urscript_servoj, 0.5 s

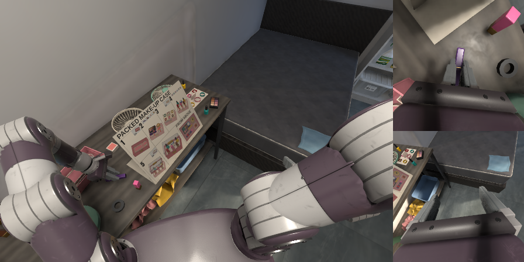R joints 93 -11 26 143 88 47 29, 212 -425 262, 71 -27 -65, -35 -94 0, 94. L joints 26 49 18 92 36 37 32, 427 279 28, 0 -39 -92, -100 1 0, 17. Torso joints 720. Base. Head -12 51. Camera 15 -16 789, 61 -13 -78, -22 -98 0
servoj([1.6204, -0.2002, 0.4503, 2.5029, 1.5339, 0.8151, 0.5138]) # right
rq_move(0) # right
servoj([0.4510, 0.8620, 0.3127, 1.6087, 0.6314, 0.6431, 0.5499]) # left
rq_move(210) # left
set_torso([0.720])
set_base([0.000, 0.000, 0.0000])
set_head([-0.2171, 0.8988])

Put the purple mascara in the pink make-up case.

servoj([1.6195, -0.2007, 0.4502, 2.5031, 1.5345, 0.8147, 0.5140]) # right
servoj([0.4495, 0.7991, 0.2960, 1.6471, 0.6015, 0.6763, 0.5894]) # left
rq_move(255) # left
set_base([0.000, 0.000, -0.0007])
